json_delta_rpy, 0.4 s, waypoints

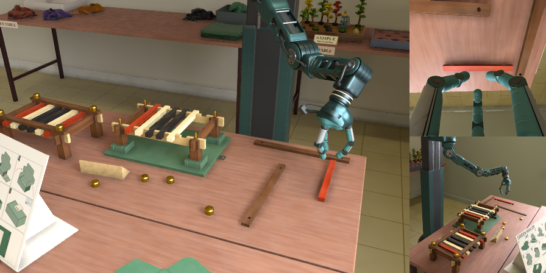R 546 343 850, 0 0 -100, -84 54 0, 38, tips 0 -27 153, 24 14 153, -23 13 152. Base. Camera 1662 386 1466, -82 -32 -47, -36 93 0

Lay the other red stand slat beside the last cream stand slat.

{"arm": {"position": {"x": -0.2, "y": 0.3, "z": -38.3}, "grip": 0.26, "thumb": {"thumb_x": 0.0, "thumb_y": -0.7, "thumb_z": -0.3}, "index": {"index_x": -0.3, "index_y": 0.4, "index_z": 0.1}, "middle": {"middle_x": -0.4, "middle_y": -0.1, "middle_z": 0.1}}}
